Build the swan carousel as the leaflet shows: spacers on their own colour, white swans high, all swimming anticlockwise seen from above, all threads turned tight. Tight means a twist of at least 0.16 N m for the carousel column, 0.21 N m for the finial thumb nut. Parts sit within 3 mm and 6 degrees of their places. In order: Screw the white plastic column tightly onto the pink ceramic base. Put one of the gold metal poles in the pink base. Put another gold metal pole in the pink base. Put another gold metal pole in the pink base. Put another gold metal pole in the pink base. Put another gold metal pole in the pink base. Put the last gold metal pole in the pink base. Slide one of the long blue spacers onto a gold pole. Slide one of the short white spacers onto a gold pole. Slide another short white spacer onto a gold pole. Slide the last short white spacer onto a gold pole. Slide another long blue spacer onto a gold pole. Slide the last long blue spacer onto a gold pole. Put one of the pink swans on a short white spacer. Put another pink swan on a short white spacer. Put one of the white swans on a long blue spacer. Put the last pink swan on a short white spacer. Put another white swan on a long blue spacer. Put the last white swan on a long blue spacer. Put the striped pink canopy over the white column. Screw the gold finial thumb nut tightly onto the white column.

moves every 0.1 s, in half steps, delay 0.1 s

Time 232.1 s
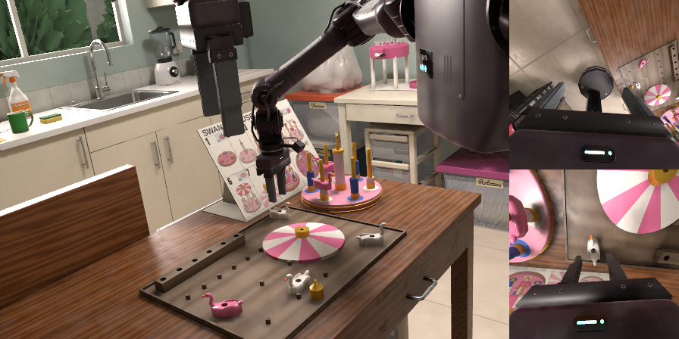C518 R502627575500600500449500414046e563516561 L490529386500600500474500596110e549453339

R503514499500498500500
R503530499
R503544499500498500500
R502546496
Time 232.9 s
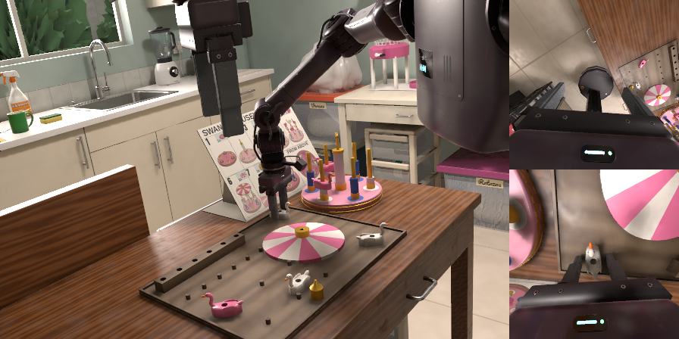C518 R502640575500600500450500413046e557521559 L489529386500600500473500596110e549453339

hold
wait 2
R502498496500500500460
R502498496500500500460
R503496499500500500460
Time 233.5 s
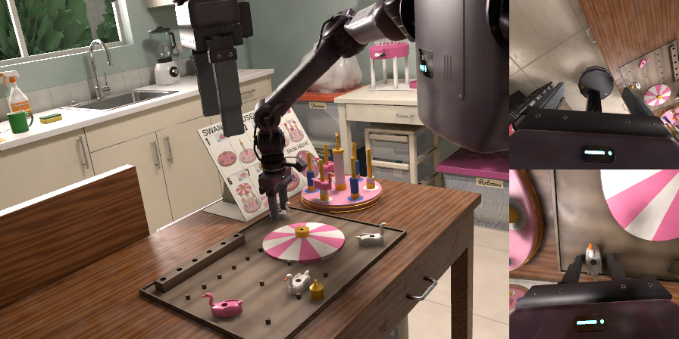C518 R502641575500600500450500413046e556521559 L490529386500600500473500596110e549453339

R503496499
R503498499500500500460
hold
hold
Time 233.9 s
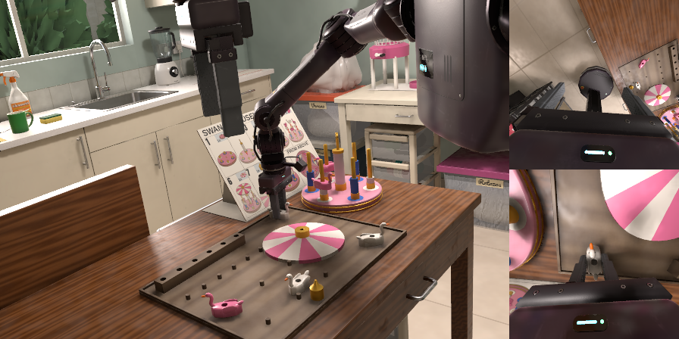C518 R502641575500600500450500413028e556521559 L490529386500600500473500596110e549453339

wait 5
R501484498
R503468499
R504446502500502500500
R507428505500508500500
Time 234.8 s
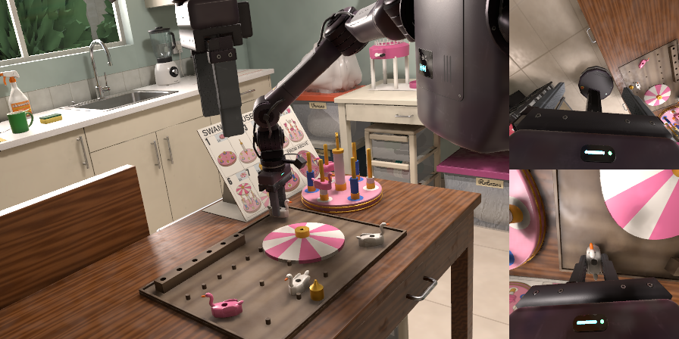C518 R502638575501600500450500413027e558520559 L489529387500600500473500596110e549453339

R514428513500516500500
R519434521500524500500
R524442530500532500500
R527448533500536500500
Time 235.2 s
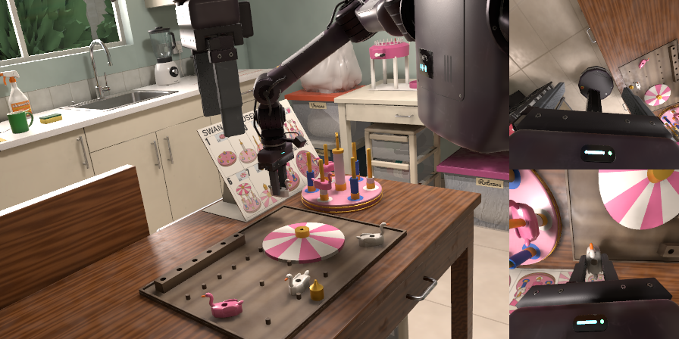C518 R505623578500600500440500420027e565513562 L490529386500600500473500596110e549453339

R529452534500538500500
R530454532500536500500
R528460531500536500500
R527464533500538500500
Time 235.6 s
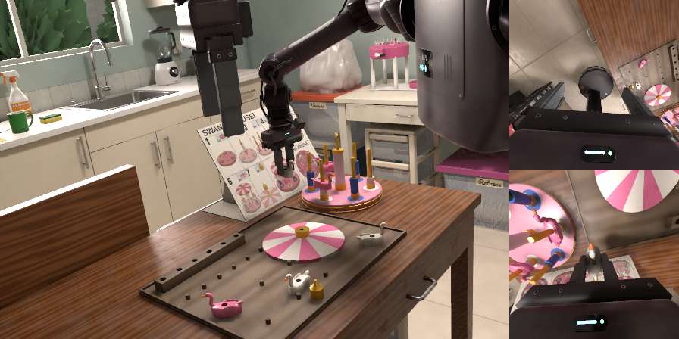C518 R511612586500600500420500440027e573509563 L490529387500600500474500596110e549453339

R529466534500538500500
R529470534502536501500
R529472534500536500500
R529476534500536500500
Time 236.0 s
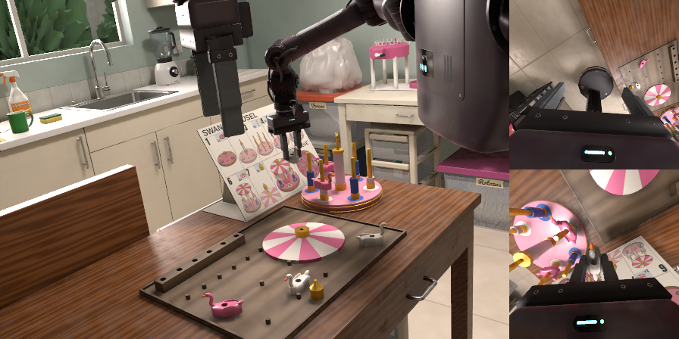C518 R518604595500600500405500469027e578505563 L490529386500600500473500596110e549453339

R529480534500536500500
R528482531500536500500
R530486532502536501500
R530488532502536501500
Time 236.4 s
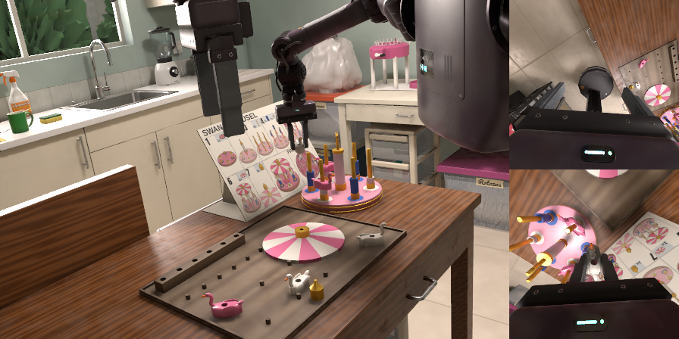C518 R523601602500600500400500493027e580505563 L490529386500600500473500596110e549453339

R525492528500530500500
R519496521500522500500
R512500512500514500500
R507502505500508500500
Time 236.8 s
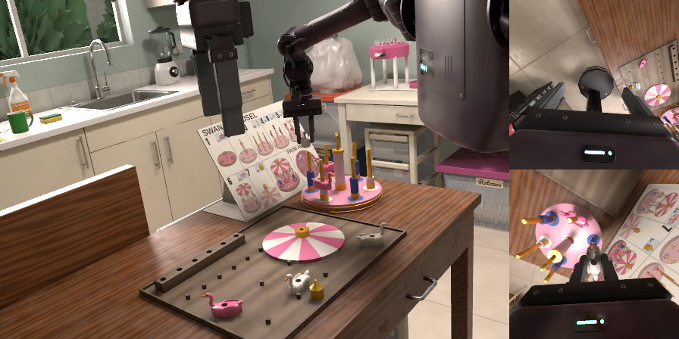C518 R528599609500600500401500516027e581504563 L490529386500600500473500596110e549453339

R503508499
R502510496
R503506497
hold
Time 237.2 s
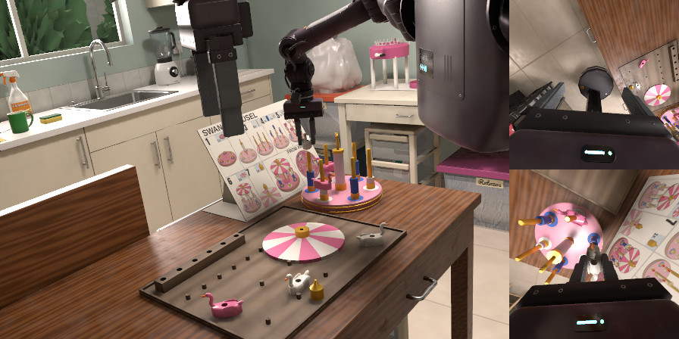C518 R528601609500600500402500520027e580505563 L490529386500600500473500596110e549453339

hold
hold
R503506499
R503514499
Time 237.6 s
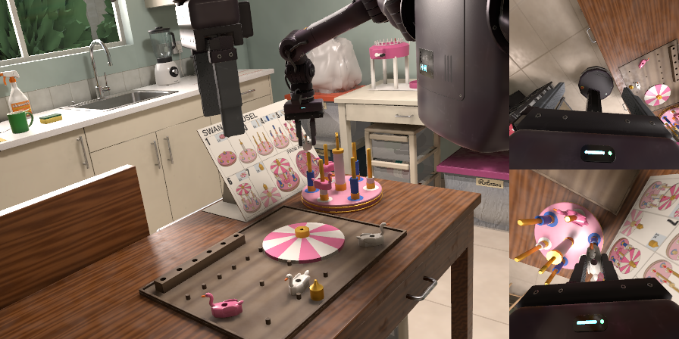C518 R529602609500600500402500520027e580505563 L490529386500600500474500596110e549453339

R501516498502502501500
R501516498
R503520497
R503526497
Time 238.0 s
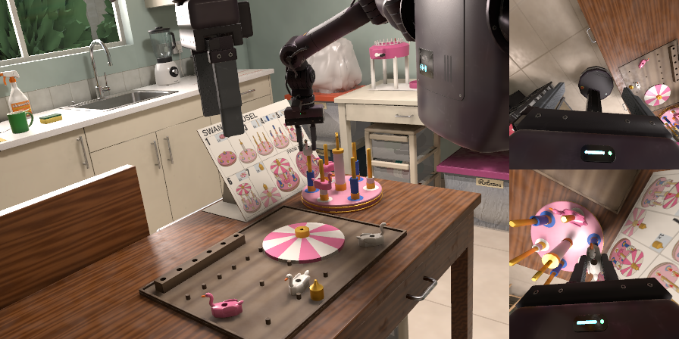C518 R529607610500600500402500521027e579505563 L490529386500600500473500596110e549453339

R501534498
R503540499
R501542498
R503536499
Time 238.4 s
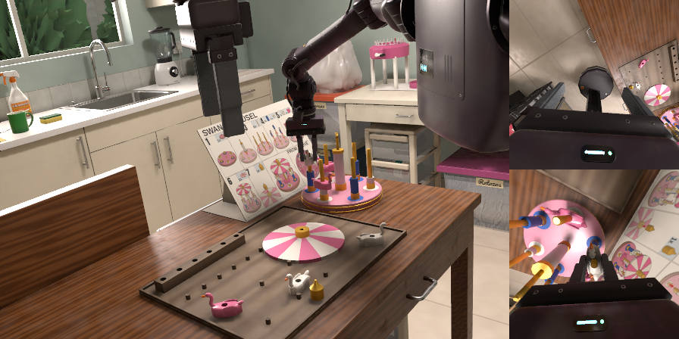C518 R529615609500600500402500521027e575507563 L490529386500600500473500596110e549453339

R503522497
R503510497
hold
R501498498
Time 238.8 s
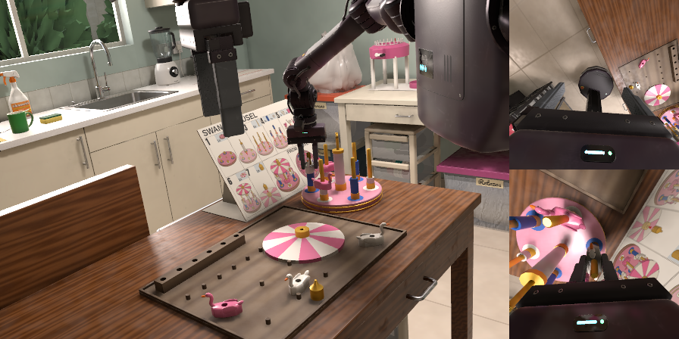C518 R529620609500600500402500521027e573509563 L490529386500600500474500596110e549453339

hold
hold
R501498498500500500519
hold
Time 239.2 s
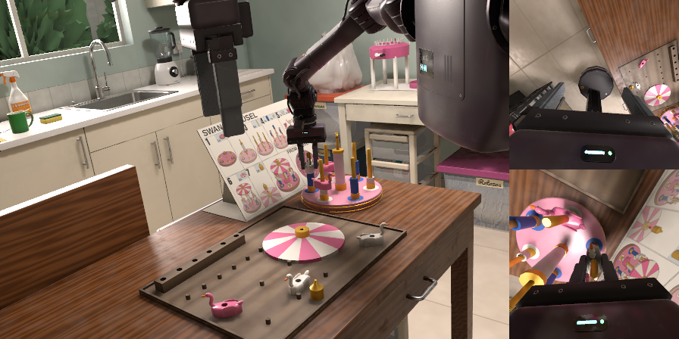C518 R529620610500600500402500521027e573510563 L490529386500600500474500596110e549453339

hold
hold
hold
hold
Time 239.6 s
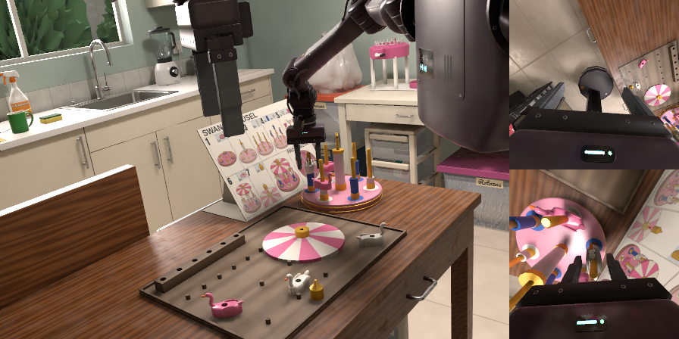C518 R529620610500600500402500521046e572510563 L490529386500600500473500596110e549453339

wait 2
R503478497
R500456494500498500500
R495438476500492500500
R486430455500484500500e536488502
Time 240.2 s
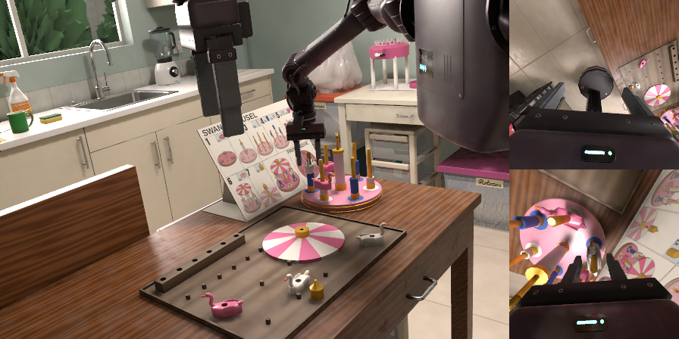C518 R528616609500600500402500520046e575508563 L490529387500600500473500596110e549453339

R475436431500476500500e536490498
R466450412500470500500
R464464405499466497500
R461474401498466499500
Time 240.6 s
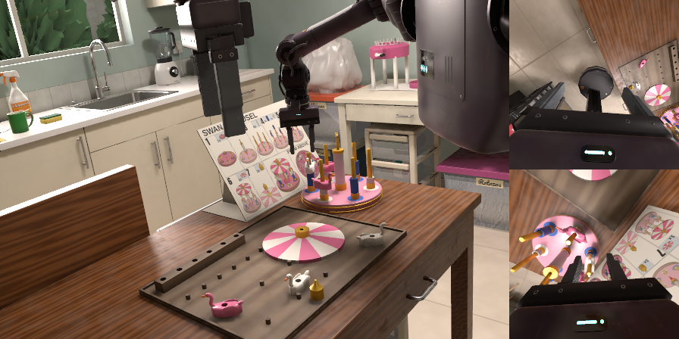C518 R523602595500600501400500503046e583504562 L490529386500600500473500596110e549453339

R461484401500466500500
R463490402500466500500
R464496400498466499500
R464502400498466499500
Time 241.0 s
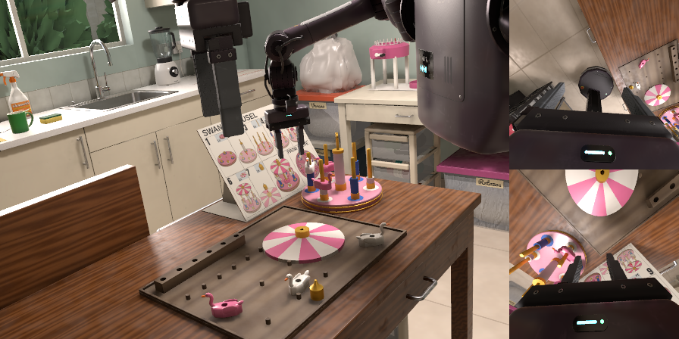C518 R514598574500600501403500476046e582504563 L490529386500600500473500596110e549453339

R461506401499466502500
R461510401499466502500
R464514400498464499500
R463516402498464499500
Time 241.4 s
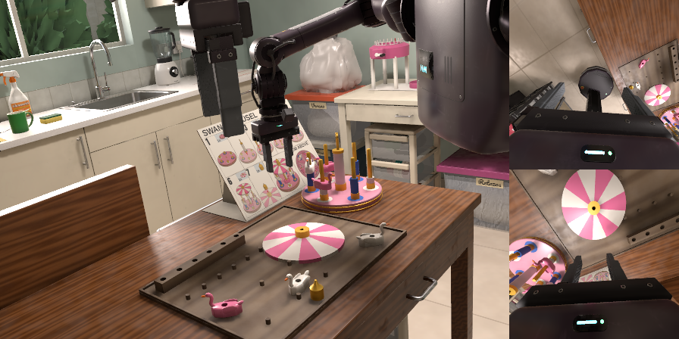C518 R505600552500600501413500451046e574508563 L490529386500600500473500596110e549453339

R461518401500466500500
R464520400500466500500e423526483
R464522400500466500500
R461522403499466502500
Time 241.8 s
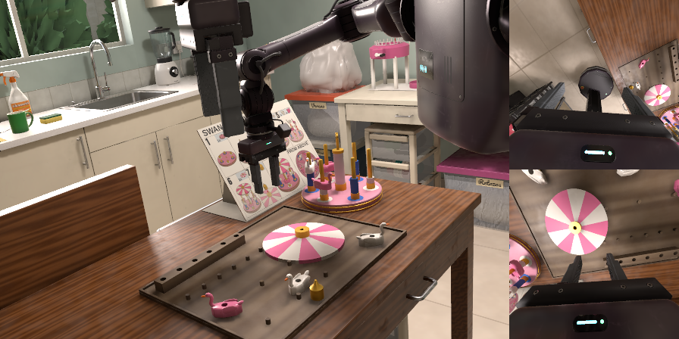C518 R496605530501600500429501429046e558514560 L490529386500600500474500596110e549453339

R465528403500466500500
R464526400500466500500
R464526400499466502500e418518448
R463526402499466502500e418508442
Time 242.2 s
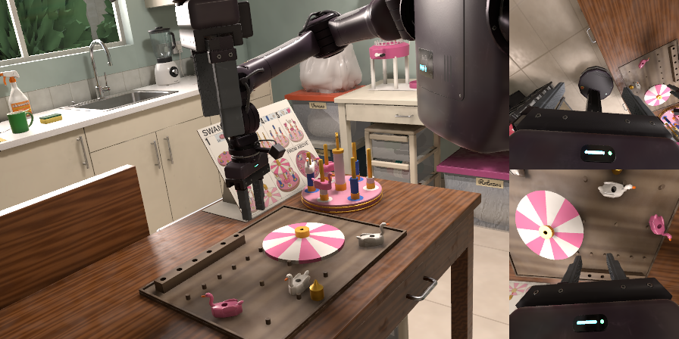C518 R487611508501600500451501413046e541521552 L490529386500600500474500596110e549453339

R461524401499466502500e419504434
R464524400500466500500e423508424
R463524402500466500500
R465526407499466502500
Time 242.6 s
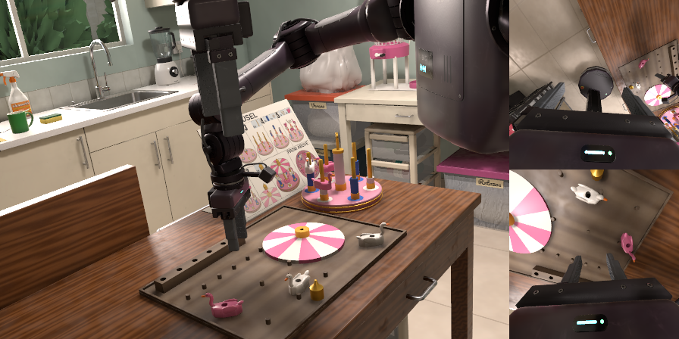C518 R478617486501600500476500403046e523523538 L490529386500600500473500596110e549453339

R472524421499472502500
R479522437500478500500
R488520462500486500500
R494518482499494502500
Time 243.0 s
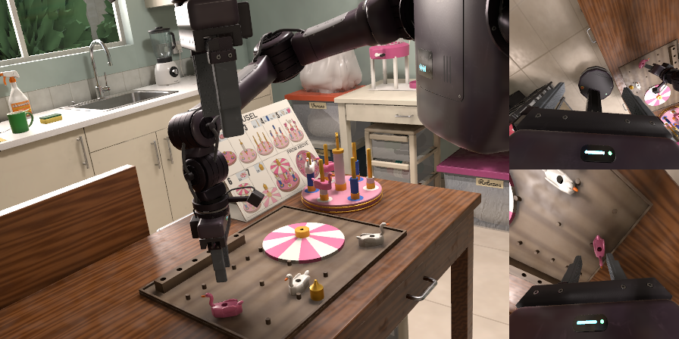C518 R471623468501600500498500400046e513527522 L490529386500600500473500596110e549453339

R500518496
R503514499
R502506501
hold
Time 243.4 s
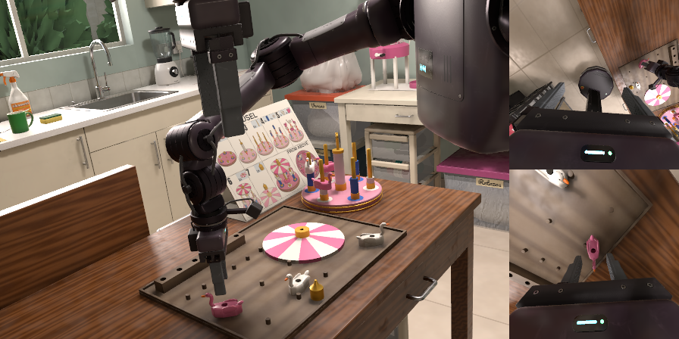C518 R470627466500600500501500400046e512529519 L490529386500600500474500596110e549453339

hold
hold
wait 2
R501500503
hold
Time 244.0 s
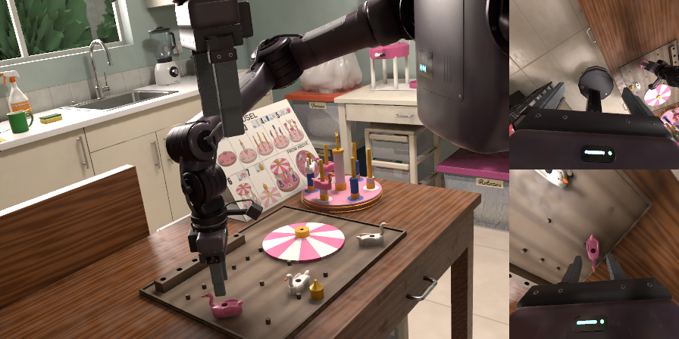C518 R470627466500600500500500400046e512529519 L490529386500600500473500596110e549453339

R504498502
hold
hold
R502506501
R502516501
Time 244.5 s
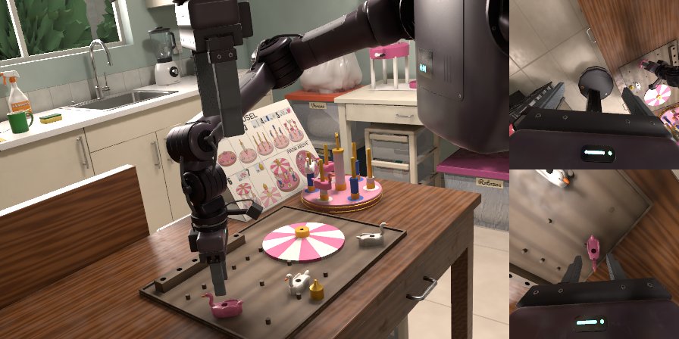C518 R470627466500600500500500400046e512529519 L490529386500600500473500596110e549453339

R503532499
R503544499
R503546499
R502538501
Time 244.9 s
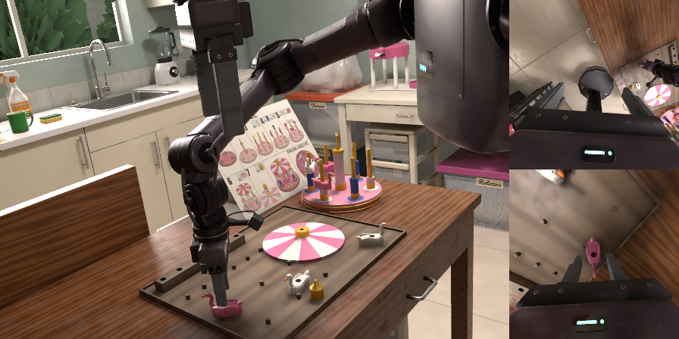C518 R470634466500600500500500400046e512532517 L490529386500600500473500596110e549453339

R502524501
R503512499
hold
hold
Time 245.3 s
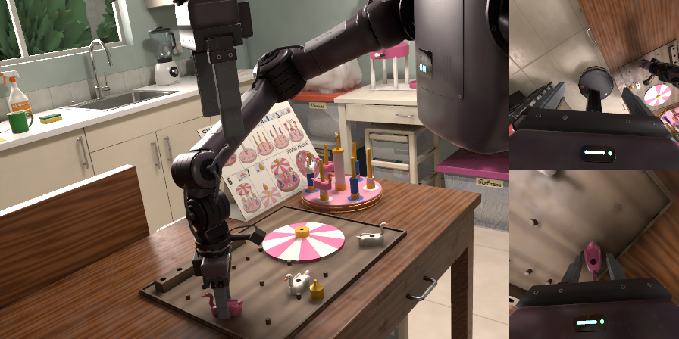C518 R469640466500600500500500400046e512535515 L490529386500600500474500596110e549453339

R502500501500502500500
hold
R502500501500500500500
R502500501500500500460
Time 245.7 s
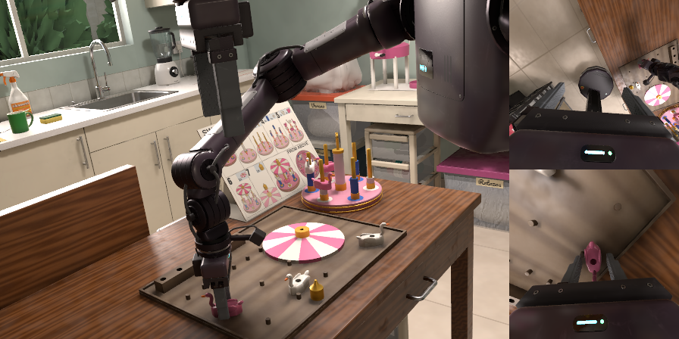C518 R469640466500600500500500400046e512535515 L490529386500600500473500596110e549453339

R502500501500500500460
R502500501500500500460
hold
R503500499499500502460
R503500497499500502472
